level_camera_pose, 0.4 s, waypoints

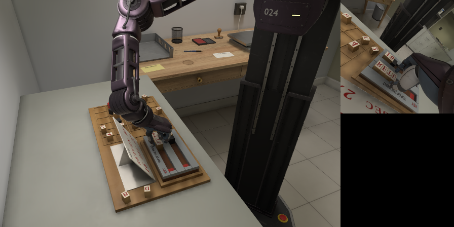R -31 523 618, 0 100 0, 92 0 38, 17, tips 12 19 104, 12 59 105, 5 37 55, -8 35 50, -18 34 44. Base. Camera 591, 0 56 83, 100 0 0
R492631405500600500592500538017t500500500i500500500m500500500r500500500l500500500 B500500500

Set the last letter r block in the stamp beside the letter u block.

R492626443493599512587500549017m500500507r500498506l500499504
